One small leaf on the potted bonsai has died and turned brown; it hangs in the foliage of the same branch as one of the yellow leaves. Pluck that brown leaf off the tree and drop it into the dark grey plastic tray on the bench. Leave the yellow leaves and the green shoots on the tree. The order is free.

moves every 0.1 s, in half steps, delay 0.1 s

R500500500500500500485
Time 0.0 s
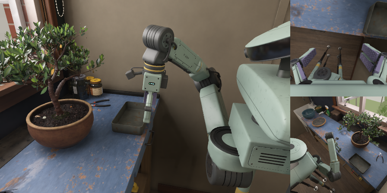C525 R503581392489599500509501600120e566570441

R492498500501500502500
R478492504503502505471
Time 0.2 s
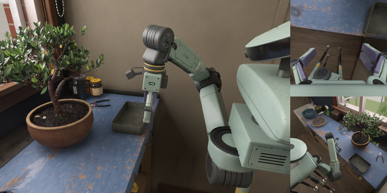C525 R503581392489599500509501600117e566570441

R452480504506504515500e470492496
R423464506510508524469e456484491
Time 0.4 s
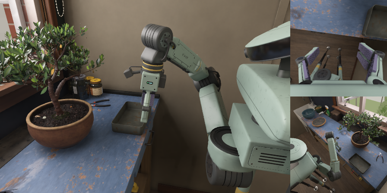C525 R500579392487599501510500599102e566569440

R410450505511510528500e445480488
R407440502510510530473e450472482
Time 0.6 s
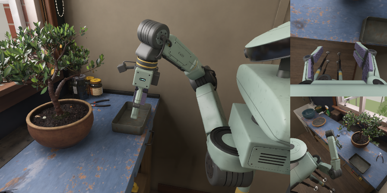C525 R491575393478597505513498599084e561568439

R412432496511510532500e449474478
R420426494511510534476e458468474
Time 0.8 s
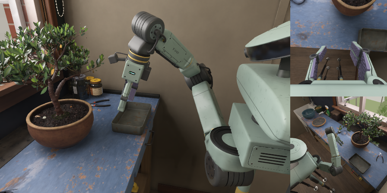C525 R481569393468594509517496598066e555565438

R422420487511512534500e455468470
R428416486509512535475e465464468
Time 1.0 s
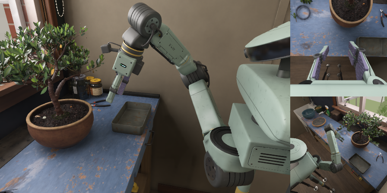C525 R473561392458590514521494598054e550562435

R433416482509512533500e468464465
R435412482507512533476e452474465
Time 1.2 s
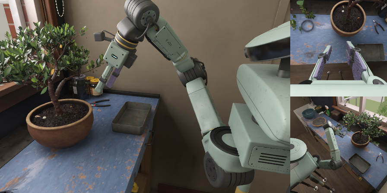C525 R466552390449584519526494596037e546558431

R437412479507512533500e427490465
R437412479507514535500e414500463
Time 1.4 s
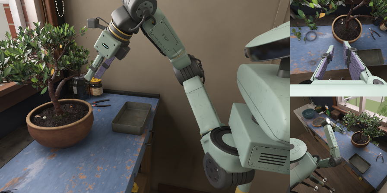C525 R459543388441577523531495595022e541555427

R437422481507514533500e419502461
R436440486506512530500e435504465
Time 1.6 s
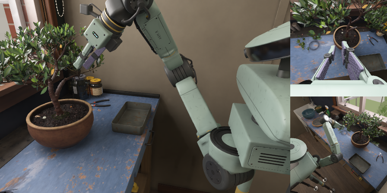C525 R453534386434570528536497593017e532554423

R445466496504510522500e455506477
R460492504
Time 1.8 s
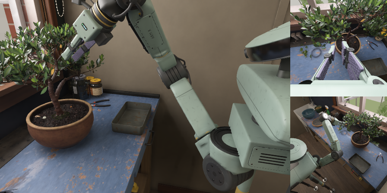C525 R446528385429563532540499592017e525554419

R479502506
hold
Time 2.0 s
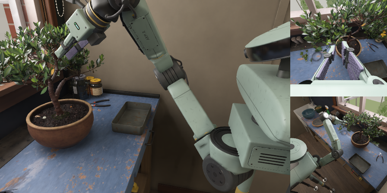C525 R443528385428561533542500591017e522555418

R498502501
hold
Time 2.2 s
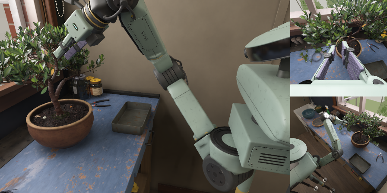C525 R442528385428561533541500591017e522555418

hold
hold
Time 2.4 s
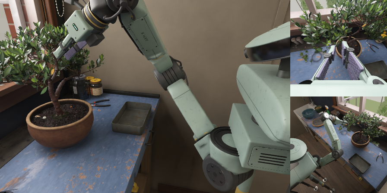C525 R442529385428561533541500591017e522556418

R491508504
R480518511
R466530519501500502500
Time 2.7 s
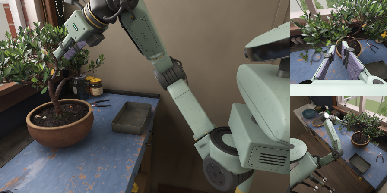C525 R442529386428561533541500591017e522556418

R458536521
R458536521
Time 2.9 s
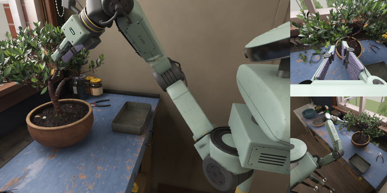C525 R438532388427560533541500591017e521558420

R465530515
R473522513
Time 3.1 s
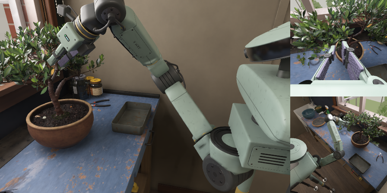C525 R434536390427560533542500591017e520560421

R480516509
R486512508
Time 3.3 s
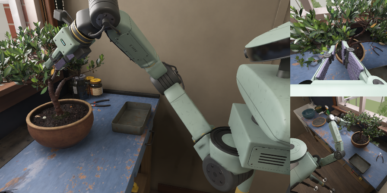C525 R431538391427560533542500591017e519562422

R491508504
hold
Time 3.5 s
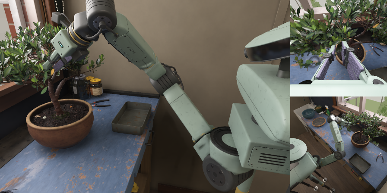C525 R429540392427560533542500591017e519563422

hold
hold
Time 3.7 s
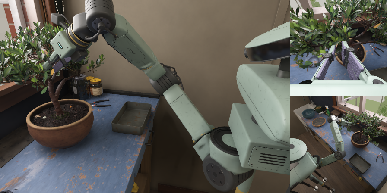C525 R428540392427560533541500591017e519563422

R500500500500500500482
hold
hold
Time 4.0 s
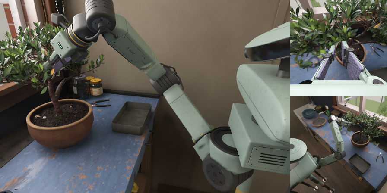C525 R428540392427560533541500591015e519563422

hold
hold
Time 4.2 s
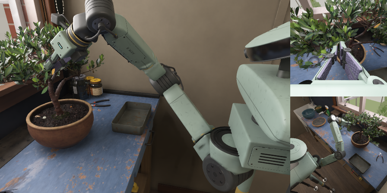C525 R428540392427560533541500591004e519563422

hold
hold
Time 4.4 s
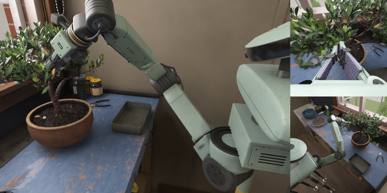C525 R428540392427560533542500591002e519563422

hold
R501498498
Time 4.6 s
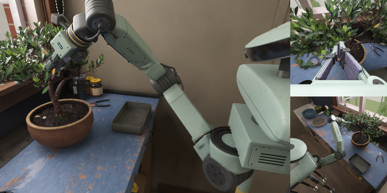C525 R428540392427560533542500591001e519563422

R503496497
R509492496
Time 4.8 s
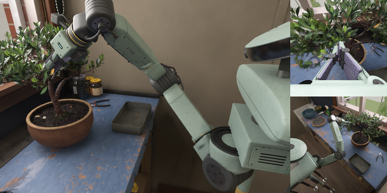C525 R429540392427560533542500591000e519563422

R517486493
R524480490
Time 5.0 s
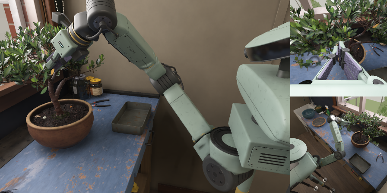C525 R430539392427560533541500591000e519563422

R529476486e502486493
R531476486
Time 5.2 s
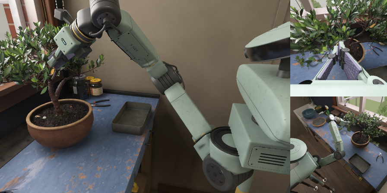C525 R432537390427560533541500591000e520561422

R527476487
R518484491
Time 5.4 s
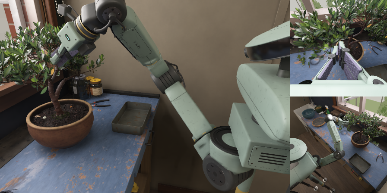C525 R436534389427560533541500591000e520560421

R509492496
hold
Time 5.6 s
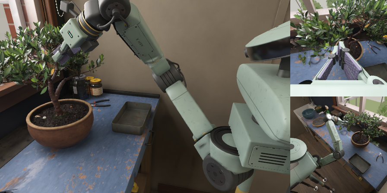C525 R438533388427560533541500591000e521559420

hold
hold
R513504509500504500500
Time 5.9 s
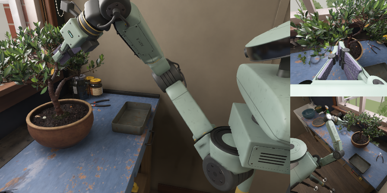C525 R438533388427560533541500591000e521559420

R526510522499506498500
R550524547499510498500
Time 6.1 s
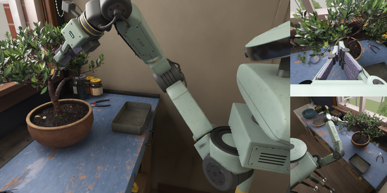C525 R439533389428560534543500590000e522559421

R565536566499514496500e558520547
R568546579498518492500e580516551
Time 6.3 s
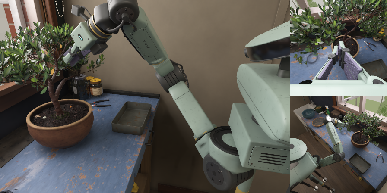C525 R445536395429560537546500589000e525560424

R567554584496518491500e595510545
R559558582496518491500e589516541
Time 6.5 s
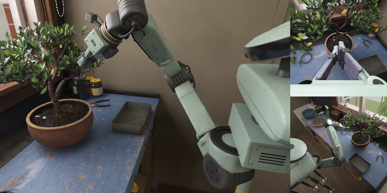C525 R452541403433562541552500586000e533562430

R557564582496516491500e594518535
R552566579494516491500e581528533
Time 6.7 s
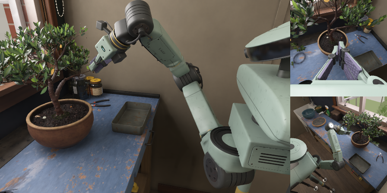C525 R458547412437564544557499582000e543564435

R550568580494516491500e581528526
R546572579494514491500e580530522
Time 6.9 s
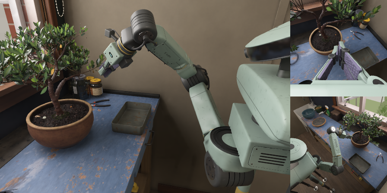C525 R463555420442567546562500579000e552567438

R543572578494514493500
R543576576494514493500e572536516
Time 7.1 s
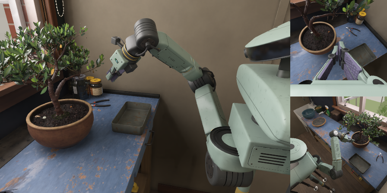C525 R468562429446570547566499576000e560570441

R538580573494514493500e574528507
R539584570494512493500
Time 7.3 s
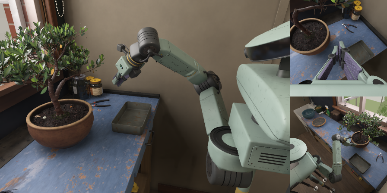C525 R472570437450572549569499572000e568575443

R538586566495510495500
R533590564495510497500
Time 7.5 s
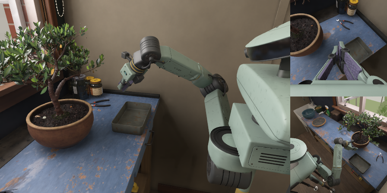C525 R476579444453574549572499569000e575578444

R532594558497512497500
R530596552497510497500
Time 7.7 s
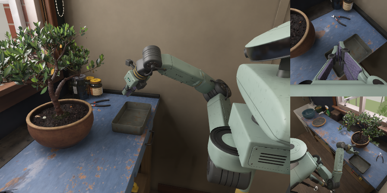C525 R480589450456575550575500567000e581585445

R527598549497508497500
R520586538498506499500
